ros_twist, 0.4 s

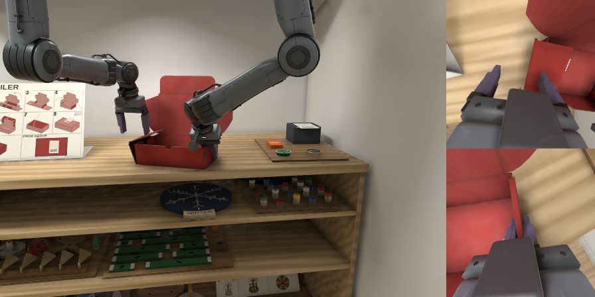R 372 -136 30, 51 -21 -83, -27 -96 8, 15. L 445 142 105, 20 -5 -98, -28 -96 -1, 82. Base. Camera -718 -128 324, 97 -4 -24, -4 -100 0

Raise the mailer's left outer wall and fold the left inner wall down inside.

right_twist: {linear: {x: 0.000, y: 0.000, z: 0.000}, angular: {x: 0.00, y: 0.00, z: 0.00}}
right_gripper: {position: 0.010}
left_twist: {linear: {x: -0.018, y: -0.061, z: -0.003}, angular: {x: 0.00, y: 0.00, z: 0.00}}
left_gripper: {position: 0.093}
cmd_vel: {linear: {x: 0.000, y: 0.000}, angular: {z: 0.000}}
